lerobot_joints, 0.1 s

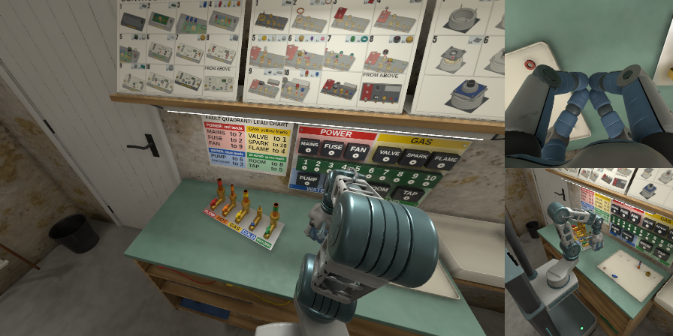R joints -16 26 -16 141 -1 55 -34, 437 11 127, 0 1 -100, 90 43 1, 8, tips 0 -14 156, 13 0 156, 0 13 156, -12 0 156. Torso joints 549. Base. Camera 25 180 735, 78 15 -61, 19 -98 0
{"j1.pos": -15.8, "j2.pos": 25.5, "j3.pos": -15.6, "j4.pos": 140.5, "j5.pos": -0.7, "j6.pos": 55.0, "j7.pos": -34.3, "grip.pos": 5, "thumb_x.pos": 0.0, "thumb_y.pos": -13.6, "thumb_z.pos": 156.5, "index_x.pos": 13.1, "index_y.pos": 0.0, "index_z.pos": 155.8, "middle_x.pos": 0.0, "middle_y.pos": 13.0, "middle_z.pos": 155.9, "ring_x.pos": -12.3, "ring_y.pos": 0.0, "ring_z.pos": 156.1, "t1.pos": 549.2, "forward.pos": 0.0, "left.pos": 0.0, "turn_left.pos": 0.0}

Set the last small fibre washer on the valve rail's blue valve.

{"j1.pos": -8.8, "j2.pos": 26.2, "j3.pos": -15.6, "j4.pos": 143.9, "j5.pos": -0.2, "j6.pos": 51.6, "j7.pos": -42.4, "grip.pos": 0, "thumb_x.pos": 0.0, "thumb_y.pos": -7.6, "thumb_z.pos": 153.5, "index_x.pos": 4.1, "index_y.pos": 0.0, "index_z.pos": 150.8, "middle_x.pos": 0.0, "middle_y.pos": 3.0, "middle_z.pos": 150.9, "ring_x.pos": -2.3, "ring_y.pos": 0.0, "ring_z.pos": 151.2, "t1.pos": 549.2, "forward.pos": 0.0, "left.pos": 0.0, "turn_left.pos": 0.0}
